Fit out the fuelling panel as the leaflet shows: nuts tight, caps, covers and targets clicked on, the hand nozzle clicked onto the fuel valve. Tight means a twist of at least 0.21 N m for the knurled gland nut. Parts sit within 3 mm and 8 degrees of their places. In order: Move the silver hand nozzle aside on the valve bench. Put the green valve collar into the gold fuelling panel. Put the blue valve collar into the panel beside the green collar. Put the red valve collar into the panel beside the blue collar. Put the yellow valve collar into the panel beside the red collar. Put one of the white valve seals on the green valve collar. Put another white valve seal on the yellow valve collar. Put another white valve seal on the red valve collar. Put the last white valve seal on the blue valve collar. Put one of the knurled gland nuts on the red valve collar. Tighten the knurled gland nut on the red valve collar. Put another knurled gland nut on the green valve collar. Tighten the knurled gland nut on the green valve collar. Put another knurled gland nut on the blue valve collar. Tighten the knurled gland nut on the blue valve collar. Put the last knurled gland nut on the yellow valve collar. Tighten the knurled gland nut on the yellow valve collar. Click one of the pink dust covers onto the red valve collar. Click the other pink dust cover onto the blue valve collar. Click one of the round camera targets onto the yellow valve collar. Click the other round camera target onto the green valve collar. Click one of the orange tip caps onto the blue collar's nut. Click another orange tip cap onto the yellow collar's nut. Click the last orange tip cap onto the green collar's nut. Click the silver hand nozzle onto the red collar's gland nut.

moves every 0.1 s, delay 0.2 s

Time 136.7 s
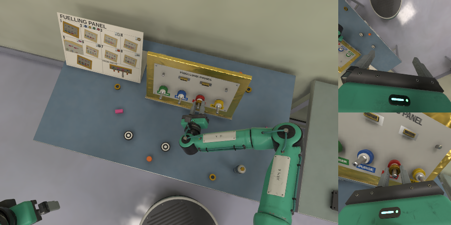C574 R534784344525531592594470485029e605729288 L416674235500600499409500458110e374637153

R500500499513516551500
R500500499514516551500e505518490
R501500499514516550500
R501500499514516550500
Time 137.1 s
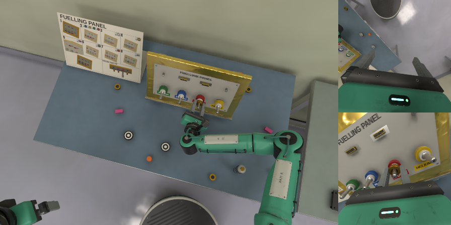C574 R534784344525531592581545463029e608737284 L415674235500600499409500458110e374637153

R501500498514517550500
R501500498513517551500
R501500498513517551500e502519487
R501500498513517551500
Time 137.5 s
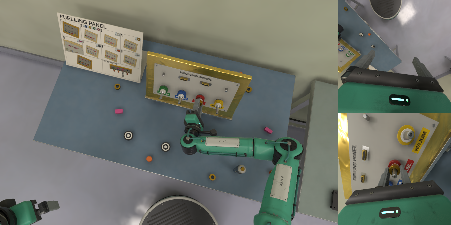C574 R534784344524530592518592465029e610746278 L415674235500600499409500458110e374637153

R501500498513517551500
R501500498513516551500
R501500498513517551500e499520485
R501500498513517551500
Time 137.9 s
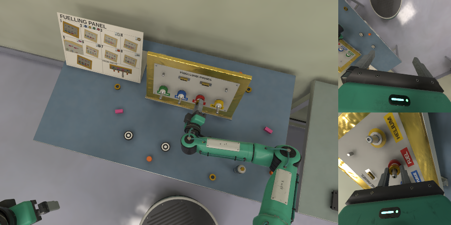C574 R534784344524530592443581488029e611755271 L415674235500600499409500458110e374637153

R501501498513517550500
R501501498513517550500
R501501498514517551500e494523481
R501500498514517551500
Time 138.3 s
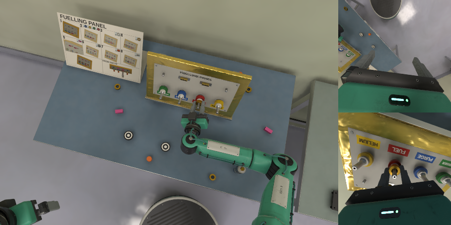C574 R535784344525530592404521519029e609764264 L415674235500600499409500458110e374637153

R500500498513517550500
R500500498513516549500e488524477
R500500498511513541500
R500500498509510532500
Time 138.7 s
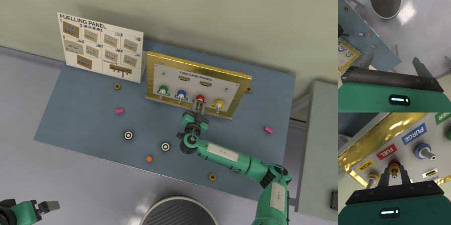C574 R535784344525531592424448538029e606774255 L416674235500600499409500458110e374637153

R500500498507508526500
R500500498506508524500e492511489
R500500498506507522500
R500500498505506519500
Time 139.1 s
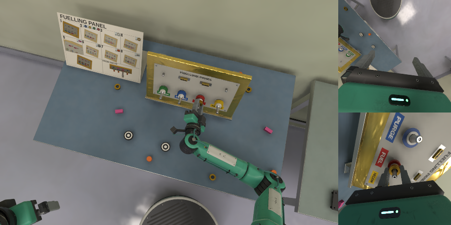C574 R535784344525530592455419539030e602779249 L415674235500600499409500458110e374637153

R501499498503504512500
hold
hold
R501500498500501501513
